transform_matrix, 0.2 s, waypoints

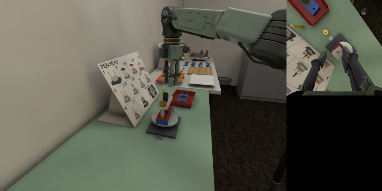R 712 -118 985, 0 1 -100, -52 86 1, 42. Camera 761 541 1186, 9 -92 -38, -100 -9 -2
matrix: -0.856 -0.517 0.001 0.712 -0.517 0.856 0.007 -0.118 -0.005 0.006 -1.000 0.985; gripper: 0.042

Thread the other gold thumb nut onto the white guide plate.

matrix: -0.579 -0.815 0.005 0.701 -0.815 0.579 0.002 -0.152 -0.004 -0.003 -1.000 0.954
